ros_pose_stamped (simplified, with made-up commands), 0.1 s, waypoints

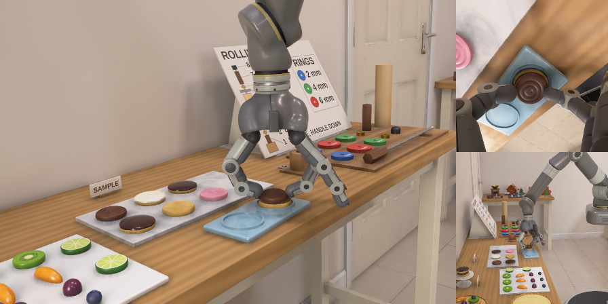R 514 219 27, -1 0 -100, -57 -82 0, 37, tips 0 -34 158, 30 111 168, 0 27 160, -30 105 171. Camera -96 658 292, 84 -48 -24, -51 -86 -6
pose: {position: {x: 0.5140, y: 0.2190, z: 0.0269}, orientation: {x: -0.955, y: 0.296, z: 0.004, w: 0.000}}
gripper: {position: 0.0367}
thumb: {thumb_x: 0.0000, thumb_y: -0.0335, thumb_z: 0.1577}
index: {index_x: 0.0303, index_y: 0.1112, index_z: 0.1681}
middle: {middle_x: 0.0000, middle_y: 0.0265, middle_z: 0.1603}
ring: {ring_x: -0.0303, ring_y: 0.1051, ring_z: 0.1708}

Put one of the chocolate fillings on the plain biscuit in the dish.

pose: {position: {x: 0.5140, y: 0.2188, z: 0.0298}, orientation: {x: -0.955, y: 0.296, z: 0.004, w: 0.000}}
gripper: {position: 0.0389}
thumb: {thumb_x: 0.0000, thumb_y: -0.0354, thumb_z: 0.1574}
index: {index_x: 0.0303, index_y: 0.1113, index_z: 0.1687}
middle: {middle_x: 0.0000, middle_y: 0.0284, middle_z: 0.1599}
ring: {ring_x: -0.0303, ring_y: 0.1061, ring_z: 0.1704}
